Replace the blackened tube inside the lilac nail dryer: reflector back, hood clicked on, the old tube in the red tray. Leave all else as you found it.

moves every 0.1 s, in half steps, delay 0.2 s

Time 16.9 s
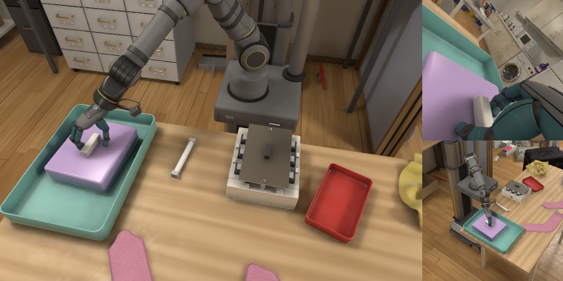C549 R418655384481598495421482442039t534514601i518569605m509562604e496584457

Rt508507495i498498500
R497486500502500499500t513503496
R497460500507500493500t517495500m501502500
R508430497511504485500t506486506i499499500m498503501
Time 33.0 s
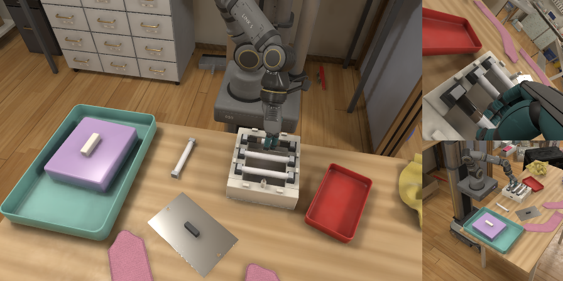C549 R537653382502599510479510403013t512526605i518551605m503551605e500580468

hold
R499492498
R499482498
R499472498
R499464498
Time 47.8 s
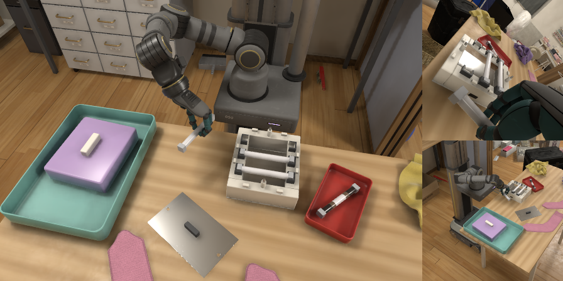C549 R492640383498600501581502441011t513528605i518551605m504551605e469616470

R571494497501552502500e533446530
R571498497501552502500
R571500497501552502500
R573500496501550502500
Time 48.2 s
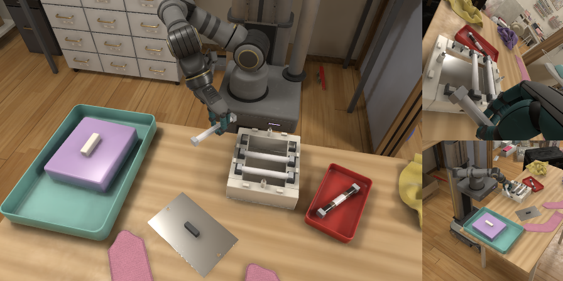C549 R503639383497600502561504421011t513528605i518551605m504551605e473608475

R573500496501550502500
R571500497501550502500
R571500497503550500500
R571502497503550500500
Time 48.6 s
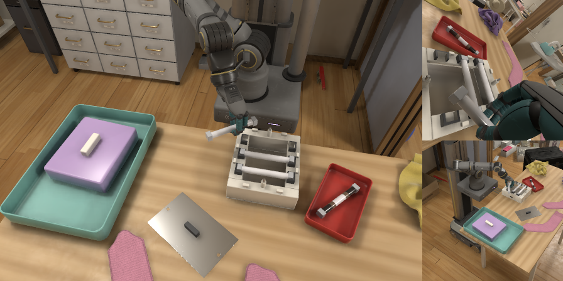C549 R514638382496600504537505407011t513528605i518551605m504551605e481597478

R573504496503550500500
R571506497503552500500
R570512495503552500500
R568518496503550500500e564460465
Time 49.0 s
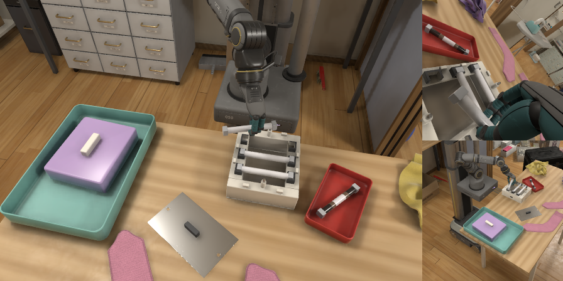C549 R526639382497600507510507401011t513528605i518551605m504551605e493586478

R554532497503540500500e543474463
R538542498502526499500e522486465
R519536499500514500500e511494478
hold
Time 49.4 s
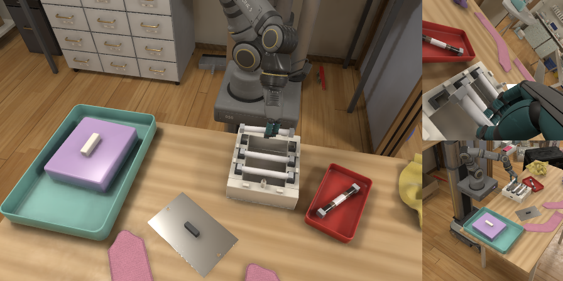C549 R536642382498600509484509402011t513528605i518551605m504551605e504579474

hold
hold
R499500498
hold
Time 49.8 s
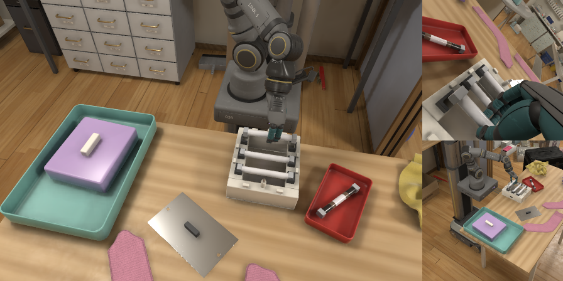C549 R538646382498600509480508402011t513528605i518551605m504551605e505578471

R499502498
R499510498502502499500
R499516498
R499520498
R499520498
R497520500
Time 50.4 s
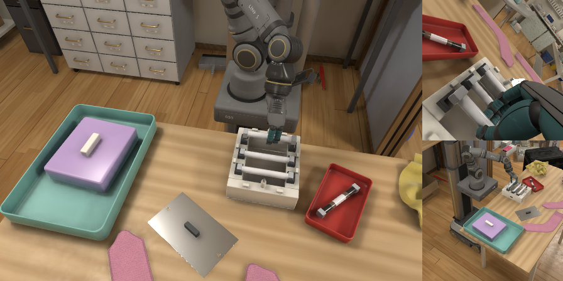C549 R538647382499600510480509403011t513528605i518551605m504551605e506578471

R500522500
R500522500
R500518500
R499512498
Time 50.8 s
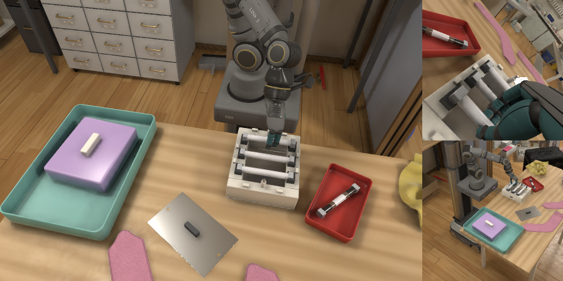C549 R538651382499600510480509403011t513528605i518551605m504551605e507577470

hold
hold
hold
hold
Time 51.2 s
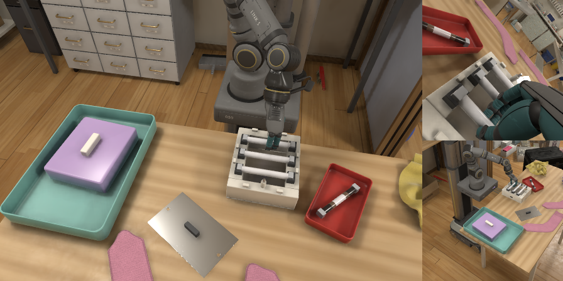C549 R538653382499600510480509403011t513528605i518551605m504551605e508577469

Rt498489499i500513499m500512500
Rt497483498i500512498m501515499
Rt498484497i499512498m501515498
Rt499493499i500506500m500506499
Rt499502501i500500502m499498501
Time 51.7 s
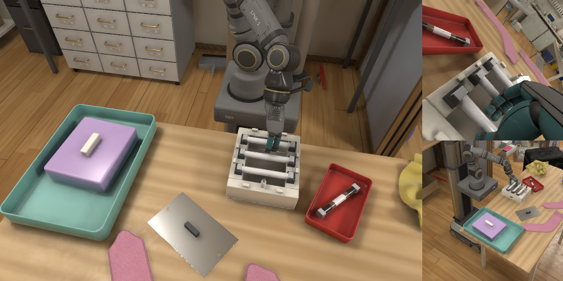C549 R538653382499600510480509403031t511518604i518561604m504562605e508577469

Rt499504502i500498502m498495503
Ri500497501m499492503
Ri500498500m500496501
Rt500501501m501500499
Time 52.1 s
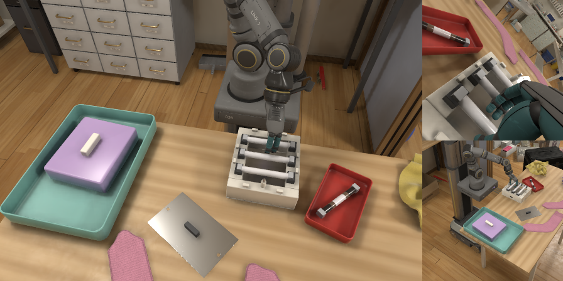C549 R538653382499600510479509403031t512518604i518563605m503562606e508577469

hold
Rm500502499
hold
Rm500501500
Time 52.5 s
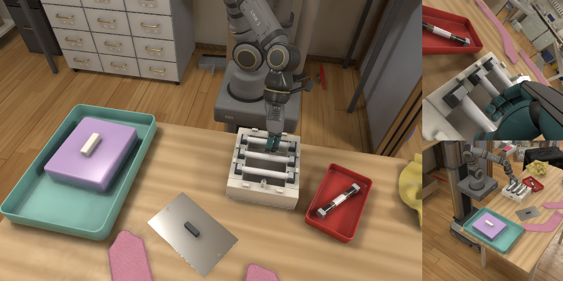C549 R538653382499600510480509403029t512520605i518561605m504560606e508577469

Rm500501500
R497486500t501500499i500497500m500498500
R497462500
R485442486499504498500
R463432460499512498500
R436442433497520500500
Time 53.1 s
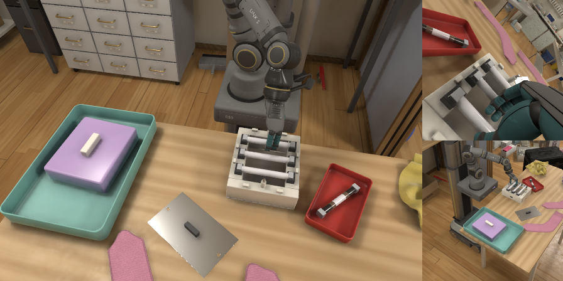C549 R538650381499600510480509403026t512520605i518559605m504559605e507577470

R415458413497526500500
R410478409496526501500e566480451
R417490416496524501500
R426494425494522502500e568488448
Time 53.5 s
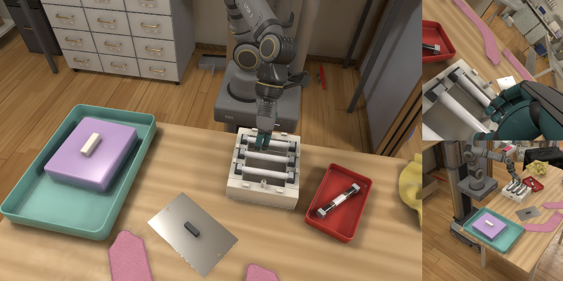C549 R528641372501600509470509405026t512520605i518558605m504559605e509577467

R428492428491520501500e525500446
R420490420491524501500e469518434
R409496408492526503500
R402504398494530502500
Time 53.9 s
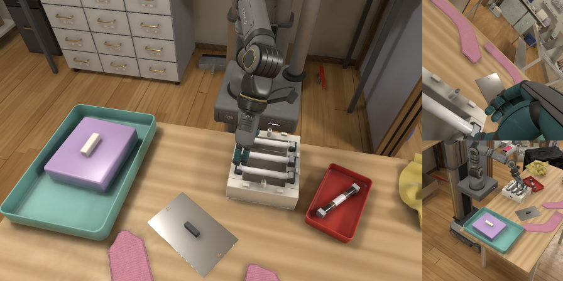C549 R517640359502600506459506409026t512520605i518558605m504559605e518575459

R398510393495530503500
R397514394495532503500
R400526399495530503500
R411550411495528503500
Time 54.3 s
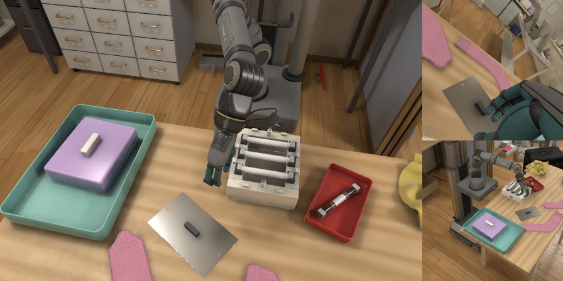C549 R502639344502600503445504417026t513520605i518558605m504558605e508581446

R428572428495522503500
R454582452e481554448
R474574474497508502500
R490550490
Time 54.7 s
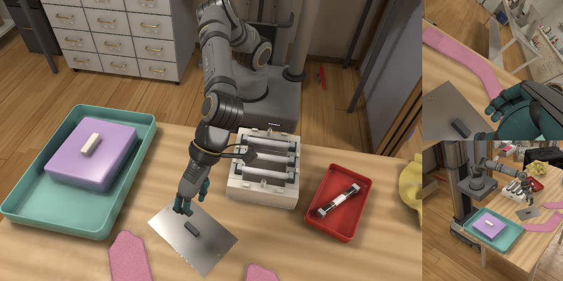C549 R488647330501600501434502425026t513520605i518558605m504558605e503592430

R498526497
hold
hold
hold
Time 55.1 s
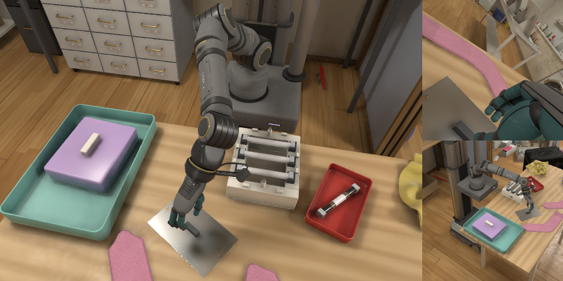C549 R486655328500600500432500427026t513520605i518558605m504558605e501596427

R500514500
R498530501
R498546501
R498552501
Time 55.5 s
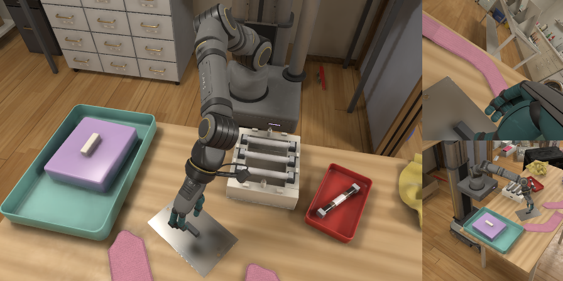C549 R486656328500600500432500427026t513520605i518558605m504558605e501596426

R500552500
R500546500
R498534501
hold
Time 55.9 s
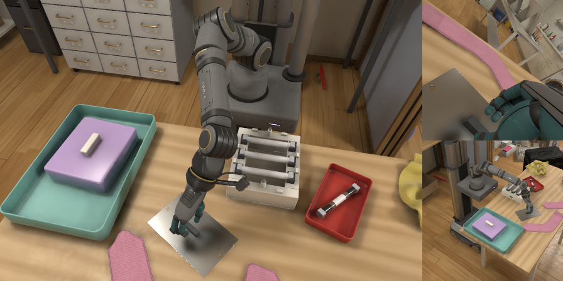C549 R486664328500600500432500427026t513520605i518558605m504558605e500598425

hold
hold
hold
Rt501506500i500494500m500494500
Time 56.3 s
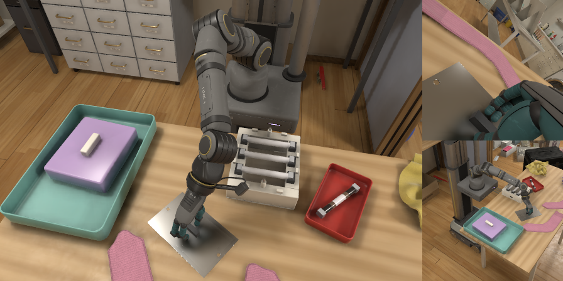C549 R486667328500600500432500427026t513520605i518558605m504558605e500599425

Rt501511500i500492500m500492500
hold
hold
Rt500506499i500498500
Rt500507499m500498500
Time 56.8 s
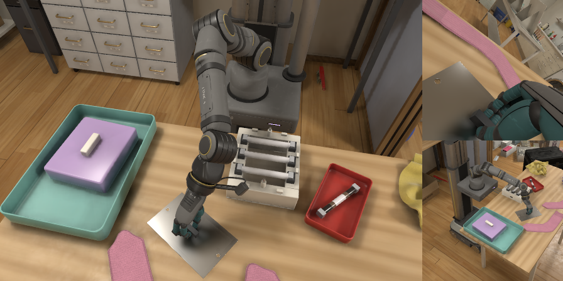C549 R486667328500600500432500427011t513528605i518551605m504551606e500599425

Rt500509498i499497500m500497499
Rt500509497i499496500m500496498
R500500500t500509497i499494500m500495498
Rt500509496i499493499m500494497
Ri500492497m500493497
Rt499509496i500494497m500492497
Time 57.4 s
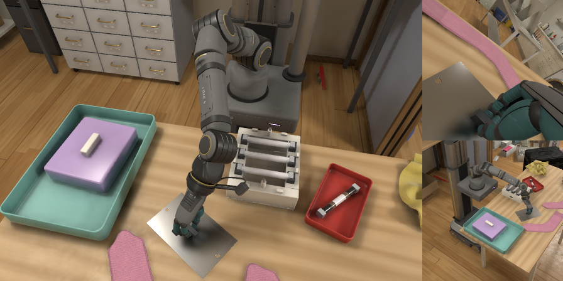C549 R486667328500600500432500427008t513531605i517551606m503551606e500599425

hold
hold
R500482500
R500466500
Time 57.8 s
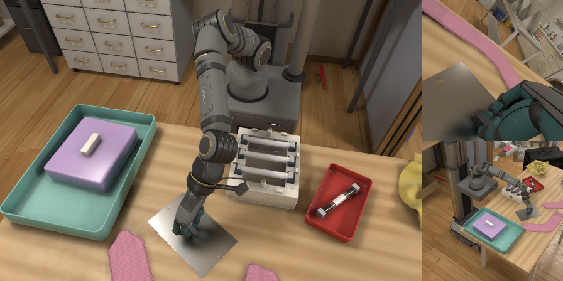C549 R486667328500600500432500427008t513529604i517550605m503549605e500599425

R498454501
R498454501
R500468500
R500480500
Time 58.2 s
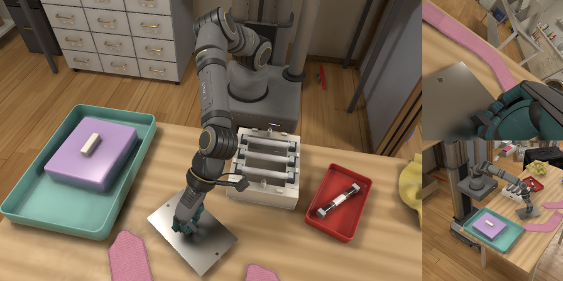C549 R486662328500600500432500427008t513529604i517550605m503549605e501598425

hold
hold
hold
hold
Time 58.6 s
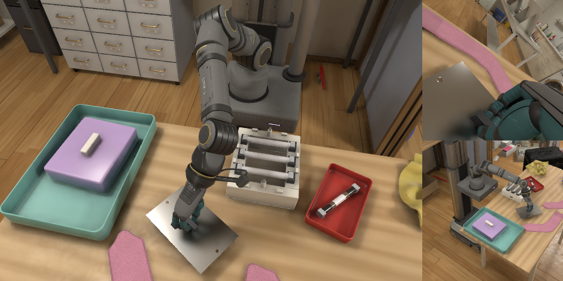C549 R486659328500600500432500427008t513529604i517550605m503549605e501597426

hold
R501472502e496496505
R505442507500504500500
R518410519500512500500
R536396534500522500500
R557404550500532500500
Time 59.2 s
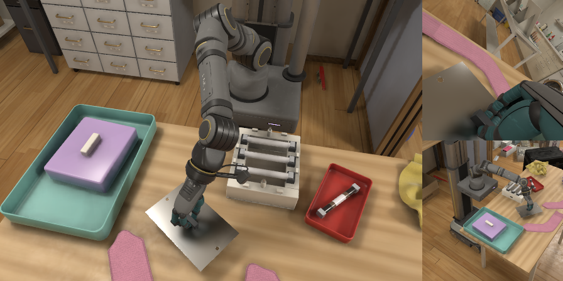C549 R487655328500600500431500427008t513529604i517550605m503549605e501596427

R571422563501542502500
R579450572501548502500
R583470577503550500500
R584486578502552499500e543470524
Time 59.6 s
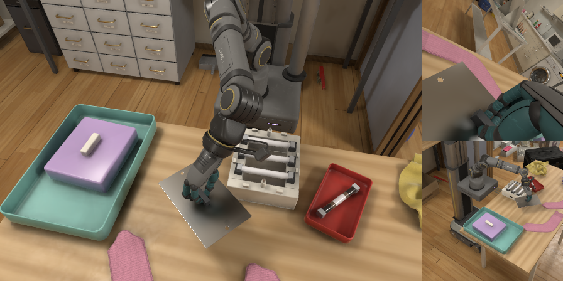C549 R495640336500600499420500440008t513529604i517550605m503549605e507588431

R584494578502552499500
R584498575500552500500
R584498575501552502500
R583500577503552500500
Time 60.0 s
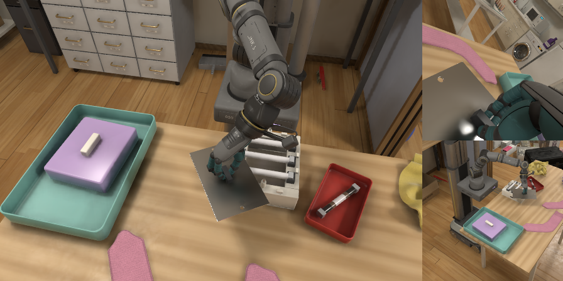C549 R508638348500600500406500465008t513529604i517550605m503549605e515583436

R583500577503552500500
R583500577502552499500
R581502575502550499500
R566510564502542499500
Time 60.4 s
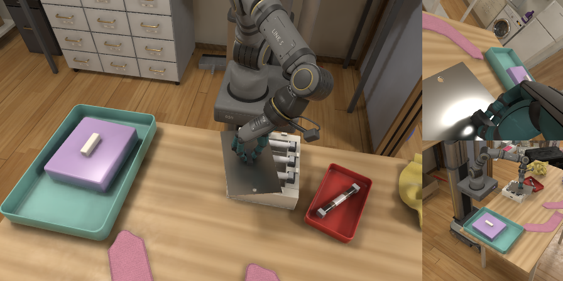C549 R521638360500600500400500492008t513529604i517550605m503549605e521580438

R549518546503532500500
R527518528
hold
R503504505
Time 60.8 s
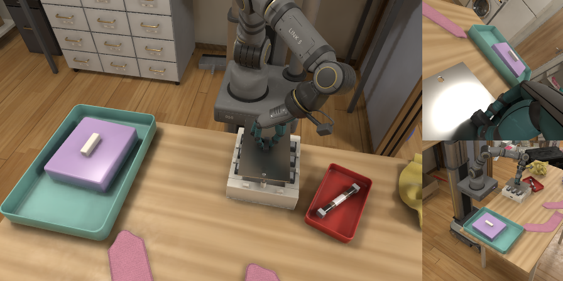C549 R532639369500600500401500514008t513529604i517550605m503549605e524580438

hold
hold
R500506500
R500512500
R502518499
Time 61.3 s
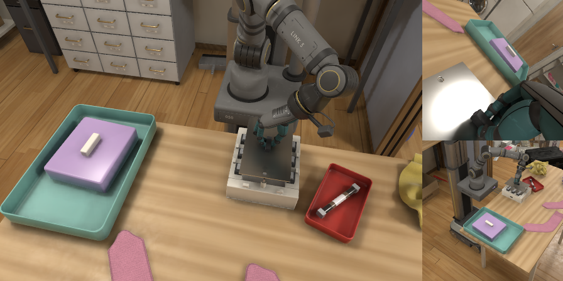C549 R533640370500600501401500516008t513529604i517550605m503549605e525580438

R500518497498502501500
R500520497
R499520498e491506491
R498520501
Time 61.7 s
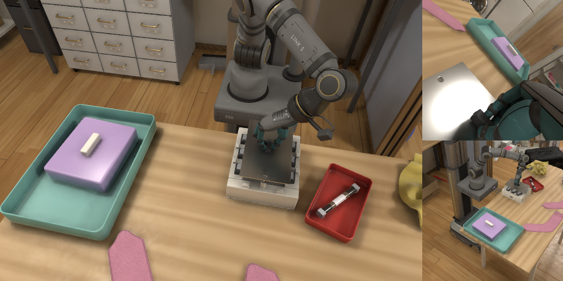C549 R533643370499600501401499516008t513529604i517550605m503549605e525580437

R498520501
hold
hold
hold
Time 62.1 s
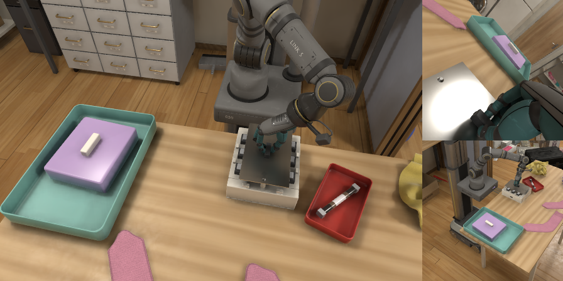C549 R533647370499600500401499517008t513529604i517550605m503549605e524581436

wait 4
R497498500
hold
hold
R497500500t499501500i501500500m500501500
Rt499500500i500499500m500499500
Rt500499500i500501500m500501500
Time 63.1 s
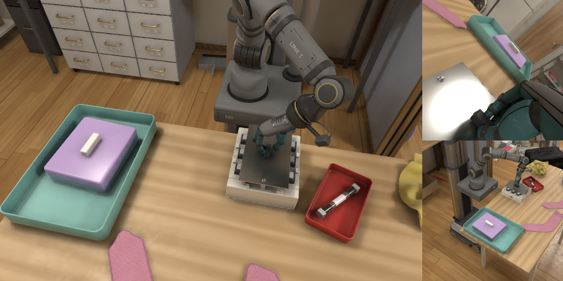C549 R533647370499600500401499517008t513529604i517550605m503549605e524581435

Rt500499500i499501500m500501500
Rt500498500i500503500m500502500
Rt500498500i500503500m500503500
Rt500495500i500505500m500506500
hold
Ri500503500
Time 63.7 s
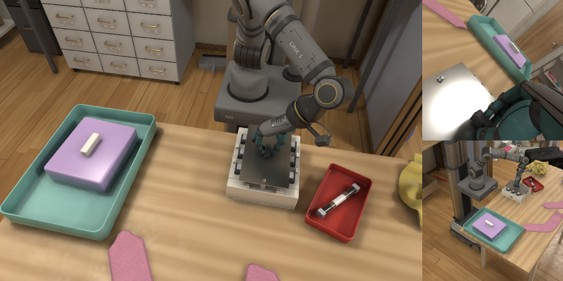C549 R533647370499600500401499517014t512526605i517553606m503552605e524581435

Rm501501500
hold
hold
hold
hold
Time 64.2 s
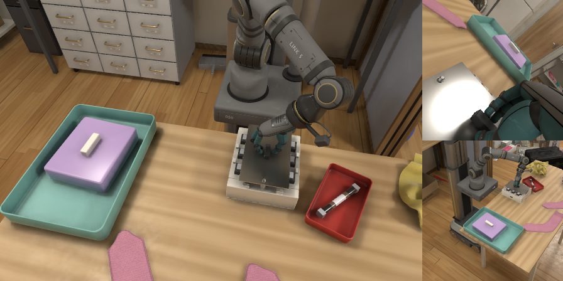C549 R533647370499600500401499517022t512522605i517557606m504557605e524581435

R498474501t500495500i500505500m500505500
R490452502t500493500i500507500m500507500
R455444505
R414454509500502500500
R378472514500504500500
R361486517
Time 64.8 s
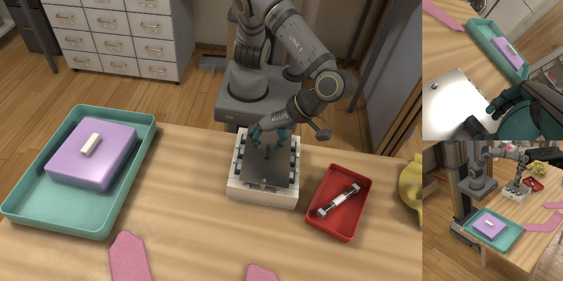C549 R532643370499600500401499517032t512518605i517562606m504562605e524580438

R354494519500504500500
R353498517500504500500
R353500517500504500500
R352502515500504500500
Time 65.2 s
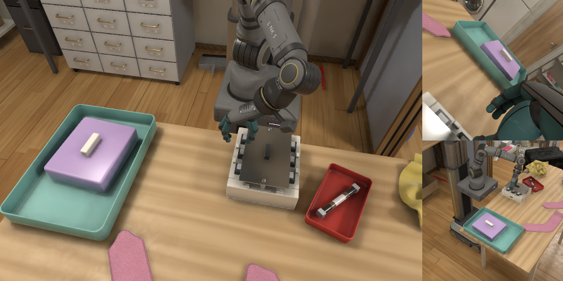C549 R512639372500600500402500518036t512515605i517564606m504564605e523577446

R351502516500504500500e468504510
R351502516500504500500
R352502518500504500500
R353502517498504501500
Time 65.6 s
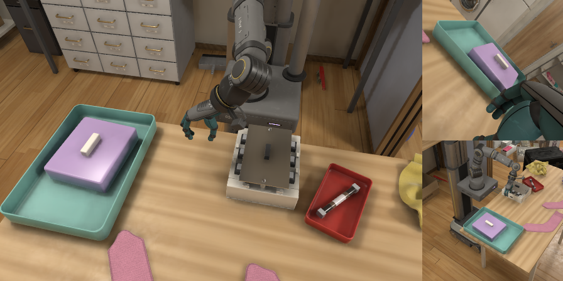C549 R489639375500600501402500521036t512515605i517564606m504564605e520576448

R353502517498504501500
R353502517498504501500
R353504517
R353504517500504500500
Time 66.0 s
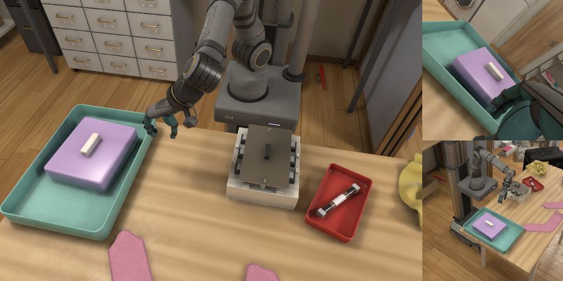C549 R466639377501600500403500523036t512515605i517564606m504564605e513578448

R353504517501504502500e429540482
R353504517
R353504517500504503500
R362508516498504501500
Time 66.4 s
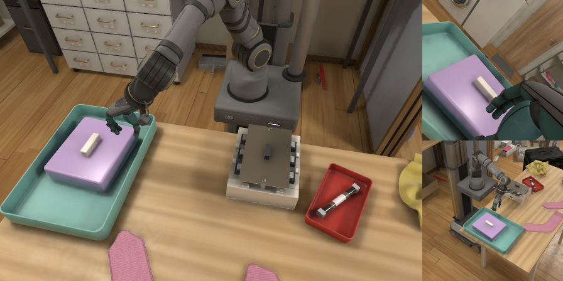C549 R443640380501600500403501525036t512515605i517564606m504564605e504583445

R392518512
R425528508
R460526506
hold
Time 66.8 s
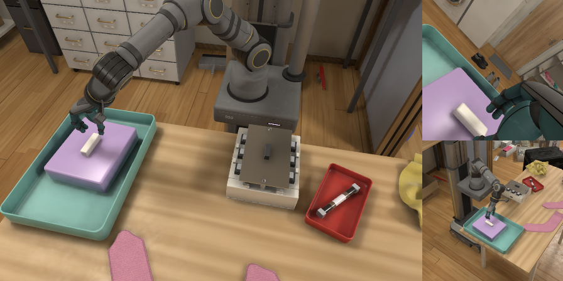C549 R421641382501600500404501527036t512515605i517564606m504564605e492592441

hold
hold
hold
hold
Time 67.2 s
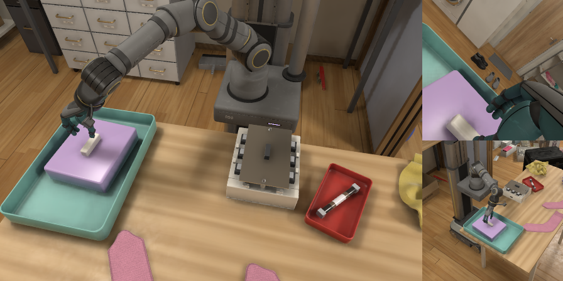C549 R416644383501600500404501527036t512515605i517564606m504564605e490595440

hold
hold
R502500499
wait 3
R503512500500504500500
R507526503
R507542503500506500500
R505548504
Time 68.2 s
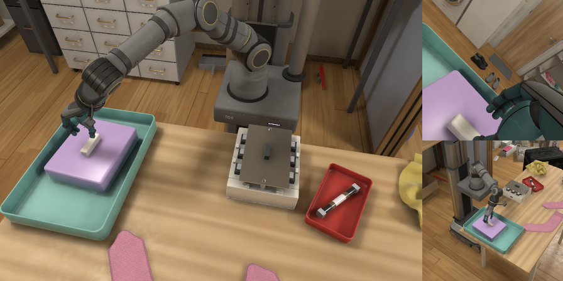C549 R416645383500600500404500527036t512515605i517564606m504564605e490594440

R504550502
R503544500
R502530499
R500516500
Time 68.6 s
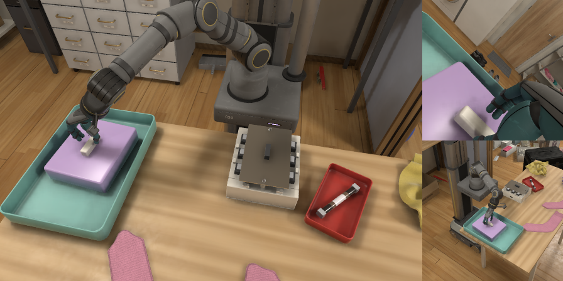C549 R417652383500600500405500530036t512515605i517564606m504564605e490595440

hold
hold
hold
Ri501500500
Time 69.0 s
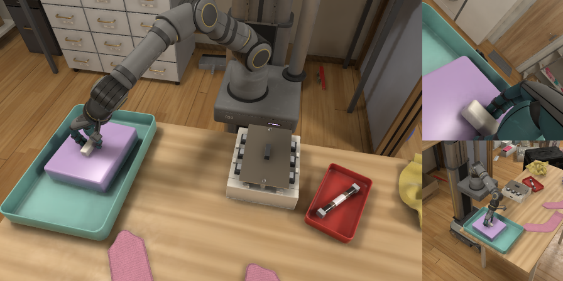C549 R417655383500600500405500530036t512515605i517564606m504564605e490595440

Rt502508500i500501500m500494500
Rt502512500i500493500m500490500
Ri500487500
Ri500488499m500492499
Rt501508499m500497500
Rt501510498
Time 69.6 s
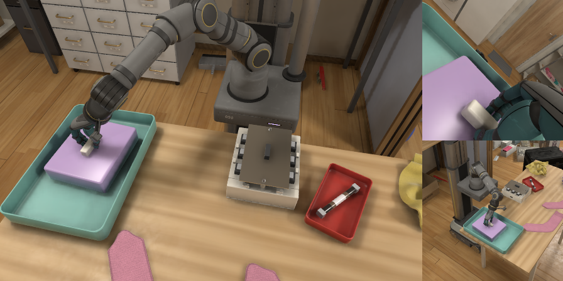C549 R417655383500600500405500530019t514524605i518556606m504555606e490595440

Rt501513497m499498499
Rt501515496
Rt501516495m499496498
Rt501516494m500495497
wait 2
